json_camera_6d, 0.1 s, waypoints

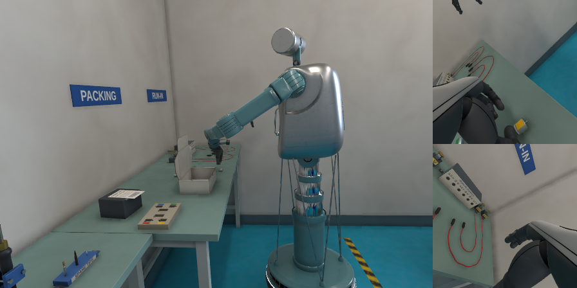R 221 -153 1949, 0 80 59, -81 -35 47, 96, tips 15 -12 123, 21 106 124, 4 106 125. L 20 116 1510, 6 98 17, -17 18 -97, 19, tips 17 -23 106, 17 -70 108, 7 -44 75. Base. Camera 421, -6 -98 -17
{"right": {"position": [0.221, -0.153, 1.949], "rotation": [-0.587, 0.481, -0.652, -0.810, -0.349, 0.472], "gripper": 0.096, "thumb": [0.015, -0.012, 0.123], "index": [0.021, 0.106, 0.124], "middle": [0.004, 0.106, 0.125]}, "left": {"position": [0.020, 0.116, 1.510], "rotation": [0.984, -0.028, -0.176, -0.168, 0.180, -0.969], "gripper": 0.019, "thumb": [0.017, -0.023, 0.106], "index": [0.017, -0.070, 0.108], "middle": [0.007, -0.044, 0.075]}, "base": [0.000, 0.000, 0.000]}

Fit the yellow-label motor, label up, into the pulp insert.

{"right": {"position": [0.220, -0.153, 1.950], "rotation": [-0.589, 0.475, -0.654, -0.808, -0.350, 0.473], "gripper": 0.096, "thumb": [0.015, -0.012, 0.123], "index": [0.021, 0.106, 0.124], "middle": [0.004, 0.106, 0.125]}, "left": {"position": [0.023, 0.152, 1.516], "rotation": [0.985, -0.036, -0.168, -0.159, 0.182, -0.970], "gripper": 0.019, "thumb": [0.017, -0.023, 0.107], "index": [0.017, -0.070, 0.108], "middle": [0.007, -0.044, 0.074]}, "base": [-0.001, 0.000, 0.000]}
